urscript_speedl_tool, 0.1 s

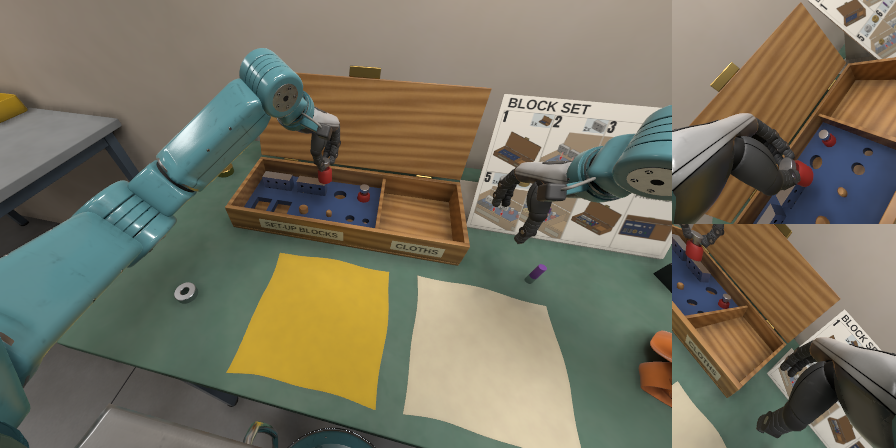R 303 331 316, 0 100 0, 4 0 100, 70, tips 15 4 124, 21 89 126, 4 89 125. L -22 333 484, 2 100 3, -49 4 -87, 15, tips 15 -31 124, 22 -60 125, 4 -62 125. Base. Head 12 48. Camera 495, 0 74 67, 100 0 0

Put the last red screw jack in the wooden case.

speedl(in_tool([0.000, 0.000, 0.000, 0.00, 0.00, 0.00]), a=5) # right
rq_move(68) # right
set_thumb([0.000, 0.000, 0.000]) # right
set_index([0.000, 0.000, 0.000]) # right
set_middle([0.000, 0.000, 0.000]) # right
speedl(in_tool([0.039, -0.155, 0.061, 0.01, -0.03, -0.35]), a=5) # left
rq_move(253) # left
set_thumb([0.000, 0.000, 0.000]) # left
set_index([0.000, 0.000, 0.000]) # left
set_middle([0.000, 0.000, 0.000]) # left
set_base([0.000, 0.000, 0.00])
set_head([0.00, 0.00])
